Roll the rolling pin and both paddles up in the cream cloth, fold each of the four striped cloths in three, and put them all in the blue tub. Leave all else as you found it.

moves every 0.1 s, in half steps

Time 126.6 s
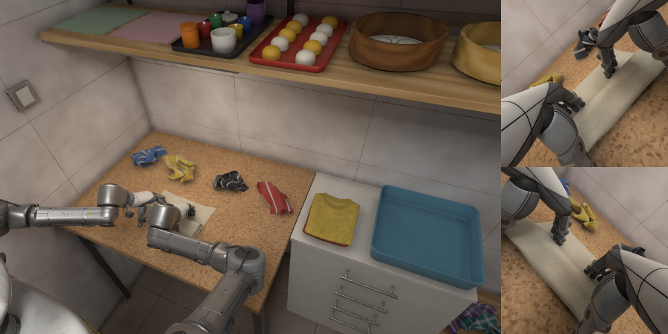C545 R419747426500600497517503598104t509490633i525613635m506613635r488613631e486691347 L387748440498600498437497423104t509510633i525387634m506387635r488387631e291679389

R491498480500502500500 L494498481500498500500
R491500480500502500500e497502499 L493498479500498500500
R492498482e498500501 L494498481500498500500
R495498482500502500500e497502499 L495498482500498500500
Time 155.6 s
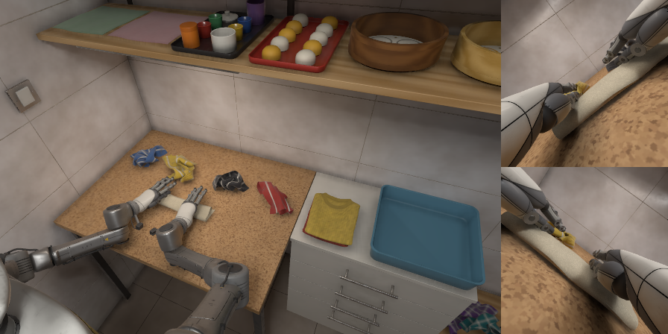C545 R426757447513588546524452584036t531607598i529652608m505666610r481656606e475702343 L391758463526588540452548427035t531393598i529348608m505334610r481343605e302714366

Rt499497504 L503502501t499504505
R504500502t499496505 L504502502t499505506
R505500504 L505502504t498506507
R506502506t499496505 L504502507
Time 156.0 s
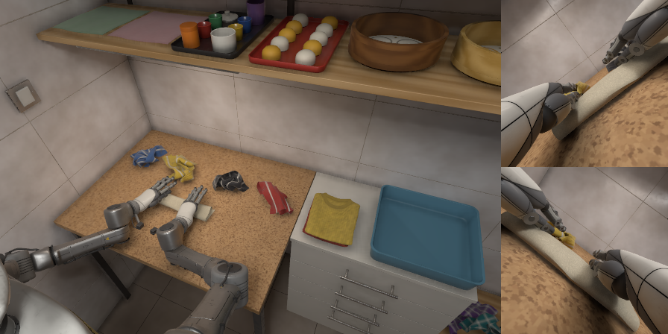C545 R426757448513588546524452584037t531606599i529652608m505666610r481656606e474702343 L392757464526587541452548427036t531393598i529348608m505334610r481343605e302714367

R506502506t499495505 L504504507t498506507
R504502507t499495506 L504504507t498507508
R505502509t499496505 L505504509t498507509
R508502509t499496505i500500499 L506504510498500501500t498508509
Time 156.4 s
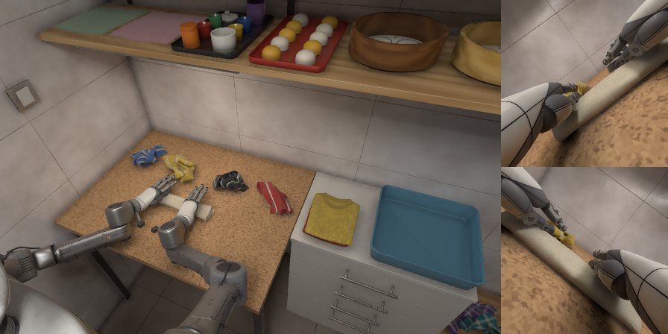C545 R427757449513588546524452584038t531605600i529652608m505666610r481656606e473701343 L392757465527587541452549427036t531393598i529348608m505334610r481343605e304714368

R508502509500500500500 L507506512t498508509
R507504512i500500499 L507504512
R507502512i500505494 L507504512t498507507
R507502512t499495506 L507504512
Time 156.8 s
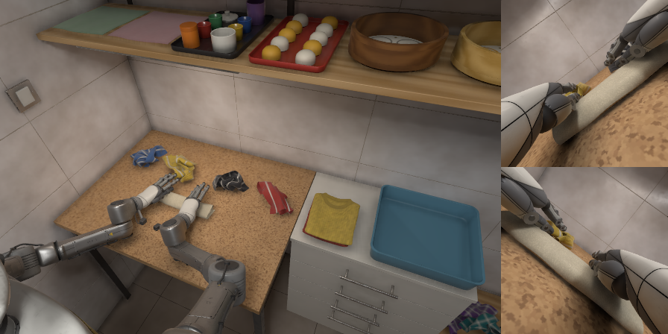C545 R428757452513588546524452584036t531606600i528649611m505666610r481656606e472700344 L394757468527587540452548427038t531395601i529348608m505334610r481343605e305713370

R508502514 L507506512
R511502515 L506506515
R512502516i501500500 L507506517
R511502519 L508504518t498507509
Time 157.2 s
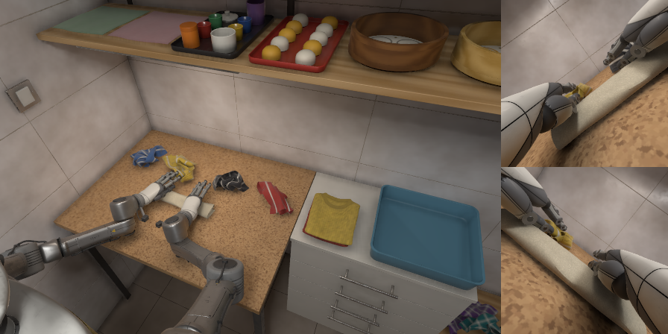C545 R429757455513588546524452584040t530604602i528653608m505666610r481656606e471700345 L395756471527588540452548427038t531395600i529347608m505334610r481343605e308712373

R511500519i500500499 L508504518
R510500517 L509504520
R510500517t499497503i500500499 L511500519
R510500517i501505494 L510500517t499503503
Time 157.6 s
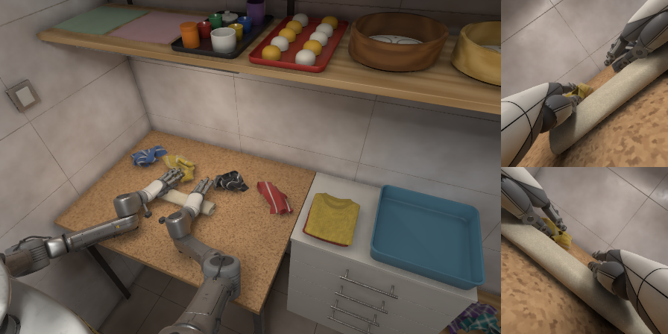C545 R432757460513588546524452584039t530603603i528649611m505666610r481656606e469698347 L397757476526588540452548426042t529399605i529347608m505334610r481343605e311712376

Rt500498502 L506500510t500501502
R504500502t500499501 Lt500499500
Lt500499499
Ri500503496 Lt501497497
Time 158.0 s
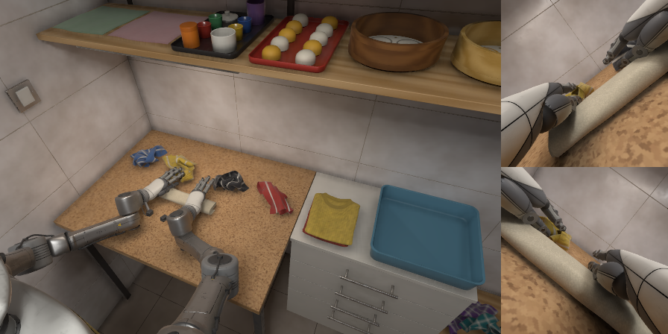C545 R432757462513588546524452584040t530603603i529652608m505666610r481656606e468698347 L398757478526588540452548426042t529399605i529347608m505334610r481343605e312711377

Rt500499501 Lt501497497
R501494497t500500501i499500500 L501492497t501497496i500497496
R501486497 L501484497
R501478497t500501499 L501476497
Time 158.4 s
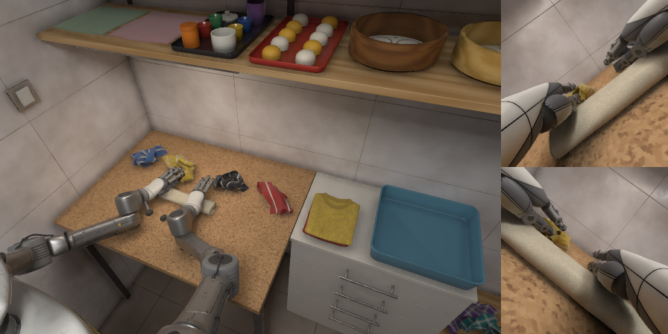C545 R432757462513588546524452584040t530603604i528651609m505666610r481656606e468698347 L398756477526588540452548427039t530396602i529347608m505334610r481343605e312711377

R502472495i501500499 L500472496
R501466493 L499468494
R500464491t500501499 L499464494
R500462488 L497464490
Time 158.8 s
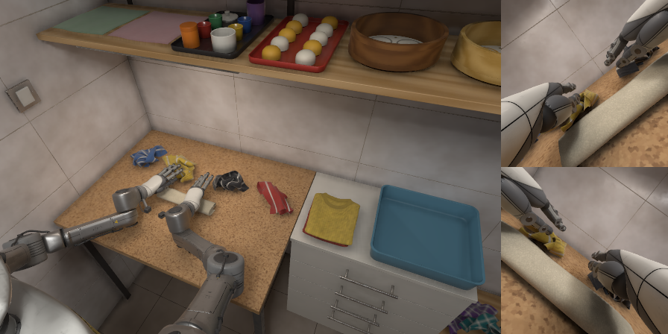C545 R432751461513588546524452584037t530604602i528648612m505666610r481656606e472696348 L398751477526588540452548427039t530396601i529347608m505334610r481343605e308708379

R505464481498500501500i500507492e530484504 L497464486498502501500
R511462471494498501500e541484500 L494466481495502503500
R519462464492498502500e550486495 L492462477494502506500
R523462455490498503500 L489464469491502508500
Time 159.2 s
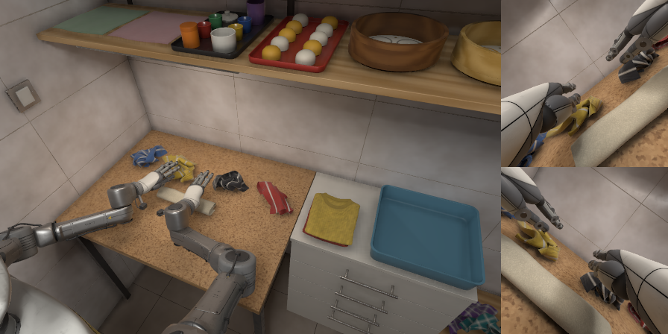C545 R434743456512589544524455586038t530605601i528653608m505666610r481656606e481694347 L396743474525589537450545426039t530396601i529347608m505334610r481343605e302701382

R526462448488498502500i501500500 L487464466489502509500
R531462441483498503500 L485464462489504509500
R534462435481498504500i500500499e567478480 L484466459487504510500
R536464434484496504500e566476479 L483468457484504509500
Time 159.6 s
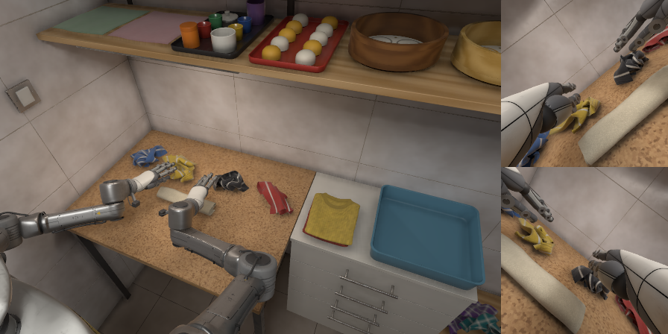C545 R439736446510593536524463590038t530605601i529651609m505666610r481656606e495691343 L393737467521593531447537424039t530396601i529347608m505334610r481343605e294689385

R533468437484496504500i500500499e559476478 L485470461484502509500
R529474447486498503500i501505494e546482481 L486478464489502509500
R522480458488498502500e534484487 L491482473492502507500
R513490474 L493492483495502503500
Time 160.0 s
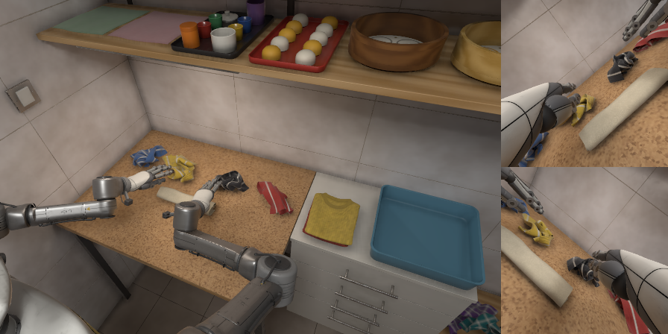C545 R445730434506596527522472593037t530605601i529651610m505666610r481656606e505687338 L390733459515596522444527422039t530396601i529347608m505334610r481343605e289680387

L499494494
Ri499500500
hold
Ri500500499 L501498497i500499499
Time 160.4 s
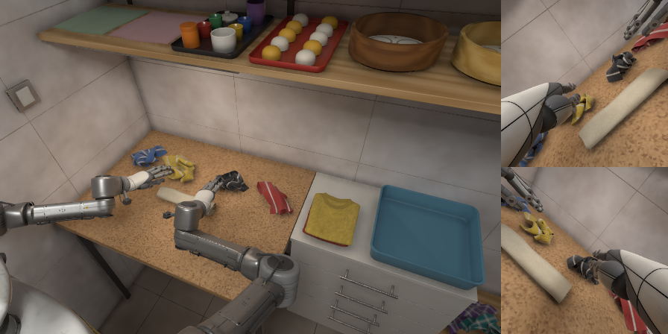C545 R446730432506597525522475594038t530605601i528651609m505666610r481656606e506686338 L389732458515597521443525422039t530396601i529347608m505334610r481343605e289679387

Ri500500499 Lt498509510i500505505m500502503r500502502
Lt491540529i499517515m501515512r501523517
Ri501505494 Lt484577535i498530522m502529520r504579520
Lt482597521i498530519m502543520r507606483
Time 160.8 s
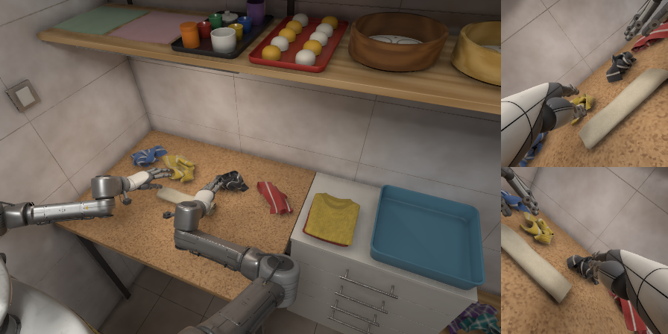C545 R446730432506597525522475594037t530605601i528649612m505666610r481656606e506686338 L389732458515597521443525422059t522433629i528364623m506350623r482375626e289679387

Lt488573506m501537512r507582451
Li499512506r504534452
Lt497518496r501505478
Lr500501493
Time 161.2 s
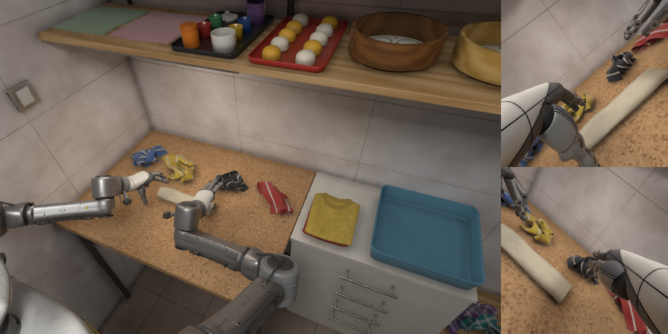C545 R446730432506597525522475594038t530605601i529652609m505666610r481656606e506686338 L389732458515597521443525422103t509505635i526386634m506387635r489457577e289679387

Lr500499495
Rt498490510i500498502m500497503r500499501
Rt491460529i499485513m501485513r501479515
Rt484423535i498476519m502471520r504423521 Lr500500499
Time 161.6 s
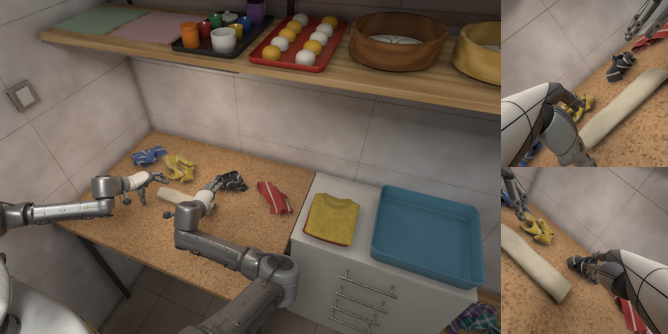C545 R446730432506597525522475594044t527593613i528645615m505661615r481651611e506686338 L389732458515597521443525422104t509510633i526389635m506387635r489456572e289679387

Rt482402522i498468520m502458520r508394485
Ri498477511m501463512r507417448
Rt493455496
Rm500491501
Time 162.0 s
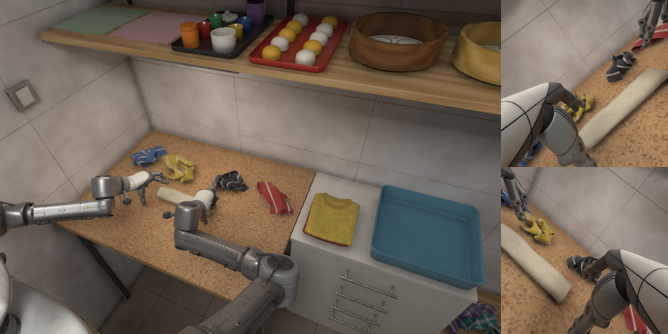C545 R446730432506597525522475594099t510497635i525610636m507615635r489543578e506686338 L389732458515597521443525422104t509510633i526389635m506387635r489456571e289679387

Rr500500494
Rr500500498
B507496500
B519490500
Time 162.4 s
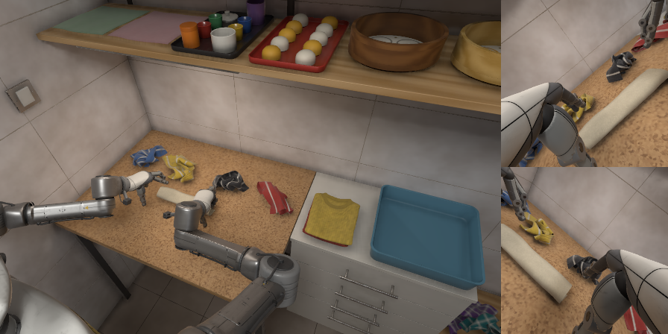C545 R446729432506597525522474594104t509490633i525608636m507613635r489543572e507686338 L390732458515597521443526422104t509510633i526389635m506387635r489456571e290679388

B531484500
B540479500
B545477500
B544477500
